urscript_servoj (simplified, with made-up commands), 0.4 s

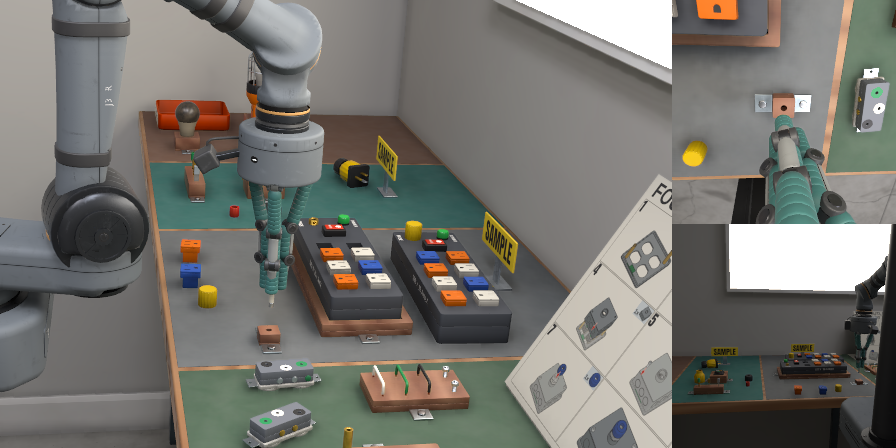R joints 13 -24 -7 128 -19 69 -54, 427 5 902, 0 1 -100, 70 -71 0, 5. Torso joints 621. Base. Camera 229 -1182 1425, 21 91 -34, 98 -20 7
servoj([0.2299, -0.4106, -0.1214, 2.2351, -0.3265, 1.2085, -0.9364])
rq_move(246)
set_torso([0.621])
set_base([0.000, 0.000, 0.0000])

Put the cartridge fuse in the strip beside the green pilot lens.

servoj([0.1191, -0.4316, -0.0865, 1.9363, -0.4483, 1.5454, -0.9255])
rq_move(255)
